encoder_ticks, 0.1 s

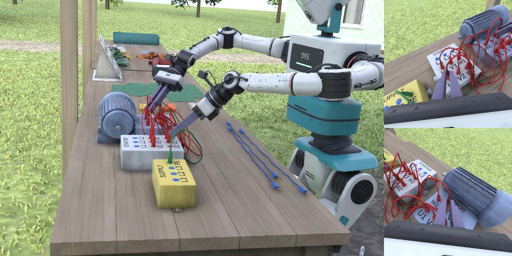R joints 99 51 -111 91 81 -32 21, 660 -227 942, 63 31 -71, 45 -89 0, 11. L joints 90 35 -98 92 64 -43 37, 648 70 941, 59 -37 -72, -53 -85 0, 11. Torso joints 351. Base. Camera 1062 1375 1369, -33 -90 -29, -94 32 7
3173,2633,780,3085,2965,1679,2285,11,3069,2447,928,3090,2781,1563,2468,11,351,0,0,2048

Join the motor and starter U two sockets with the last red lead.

3166,2635,777,3089,2950,1689,2296,0,3068,2448,916,3092,2767,1579,2482,0,350,0,0,2048
